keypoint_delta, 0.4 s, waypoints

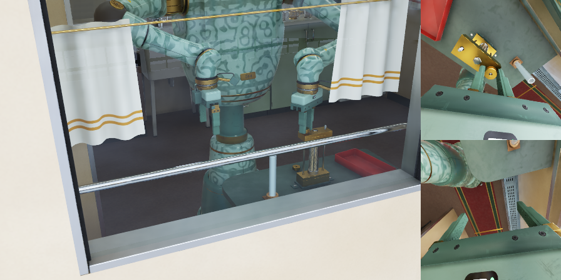R -26 538 1358, 1 100 0, 34 0 -94, 110. L 278 570 1375, 0 100 0, -67 0 -74, 27. Base. Camera 778, -2 40 92, 100 4 0

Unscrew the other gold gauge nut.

R500500500 L499500503525501515471501485 B500500500
